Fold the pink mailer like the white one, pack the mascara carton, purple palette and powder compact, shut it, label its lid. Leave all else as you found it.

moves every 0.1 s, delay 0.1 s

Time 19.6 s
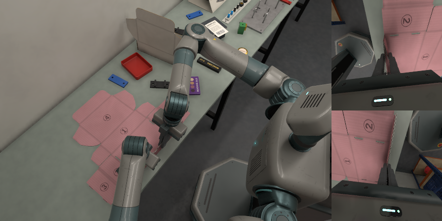C560 R497745354481597485578506438002e532682446 L483748338509598519420495560016e478688240

hold
hold
hold
R501499500500500500500
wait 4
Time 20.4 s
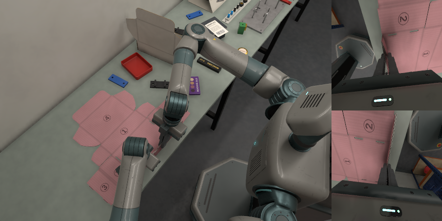C560 R498745354481597485578505438002e532682446 L483748338508598520421494562012e478688240

hold
L502500500
hold
R501499500500500500514
L502501500
R501497500
R501487500 L502501500
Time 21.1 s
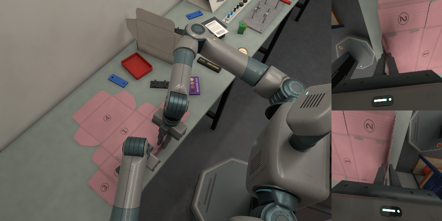C560 R498745354481597485578505438016e532682446 L483748338508598520422494562012e478688240

R500475503499502500504
R497465515498511498500 L501500500501500498500
R493464529496523496506 L501499499502500497500
R488472545494534493500 L500498499504500495500
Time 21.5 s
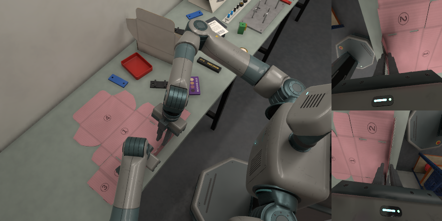C560 R496735358481597485570502429026e535677448 L483748338509597521422494562012e478688239

R484482554492541492507 L500497499505500495500
R483489559492545491500e530499534 L500497499506499494500
R483492560492547491506e529498530 L500497499506499495500
R483496560492547491500 L500497498506499495500
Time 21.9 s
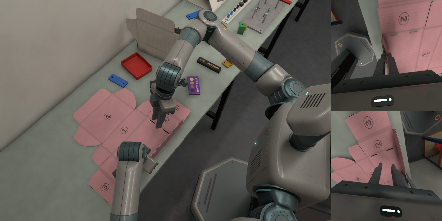C560 R490730378484597484524489404039e546675460 L483747337514595526421494562012e479690235

R483501560492546491506 L500497498505500495500
R483508560492546491500 L500498499505500495500
R483514559493545491505 L500498499504499496500
R485523552494540492500 L500499499503499496500
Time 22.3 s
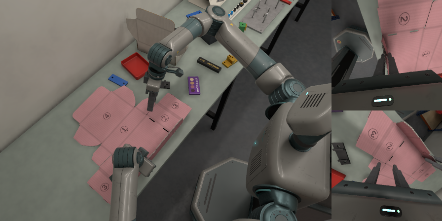C560 R484732399486597483467479408050e555679469 L483745336517593531421494562012e480692232

R488529541495532494500 L500499499503499497500
R491533522497520497500e504517506
R492530505e497513500
R491517490500502500500
